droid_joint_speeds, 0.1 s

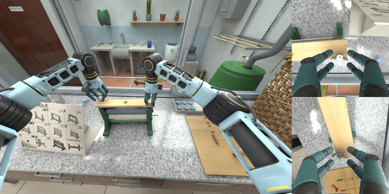R joints 86 10 -70 65 78 -105 67, 551 -37 254, 1 0 -100, 97 -25 1, 32, tips 18 -24 131, 19 24 131, -19 25 131, -19 -25 131. L joints 94 38 -83 66 89 -99 -67, 583 266 256, 0 -1 -100, 8 100 -1, 33, tips 18 24 131, 19 -25 131, -19 -24 131, -19 25 131. Torso joints 843. Base. Camera 141 0 632, 76 -1 -65, -2 -100 0

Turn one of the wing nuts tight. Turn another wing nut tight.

[0.02, 0.03, -0.02, 0.01, 0.05, 0.03, -2.19, 0.71, 0.000, 0.000, 0.000, 0.000, 0.000, 0.000, 0.000, 0.000, 0.000, 0.000, 0.000, 0.000, -0.06, 0.00, 0.10, 0.01, -0.07, 0.00, 2.15, 0.71, 0.000, 0.000, 0.000, 0.000, 0.000, 0.000, 0.000, 0.000, 0.000, 0.000, 0.000, 0.000, -0.001, 0.000, 0.000, 0.00]
